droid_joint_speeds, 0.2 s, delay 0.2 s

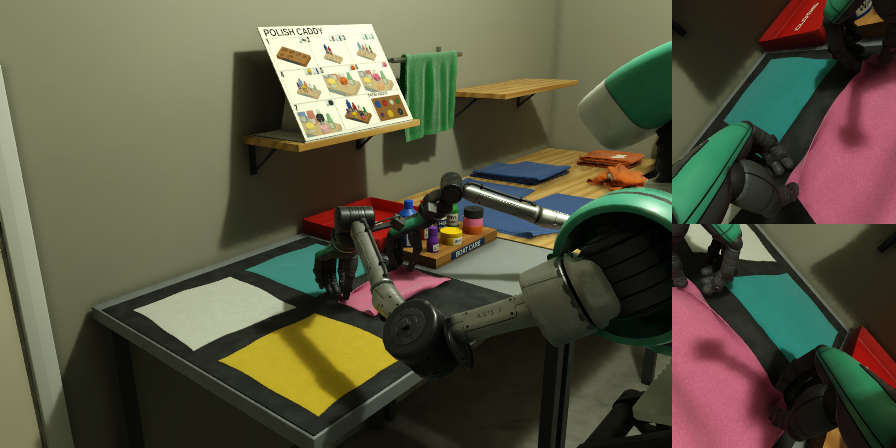R joints 69 26 -46 82 41 -73 19, 673 -105 828, 1 0 -100, 95 32 1, 17, tips 15 31 124, 21 62 125, 4 63 125, -12 63 121, -28 65 109. L joints 69 21 -42 77 43 -72 7, 684 92 829, 2 -1 -100, -90 44 -2, 16, tips 15 -31 125, 21 -62 125, 4 -62 125, -12 -63 122, -28 -65 109. Torso joints 160. Base. Camera -150 973 1365, 66 -69 -30, -73 -69 -3

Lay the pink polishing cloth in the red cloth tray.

[0.06, -0.02, 0.02, -0.02, 0.03, -0.06, -0.02, 0.73, 0.000, -0.011, 0.000, 0.000, 0.007, 0.000, 0.000, 0.012, 0.000, 0.000, 0.005, 0.000, 0.000, 0.006, 0.000, 0.06, -0.02, 0.02, -0.02, 0.02, -0.06, -0.01, 0.73, -0.001, 0.010, -0.001, 0.001, -0.006, 0.000, 0.000, -0.006, 0.001, 0.000, -0.005, 0.000, -0.004, -0.007, 0.000, 0.000, 0.000, 0.000, 0.00]
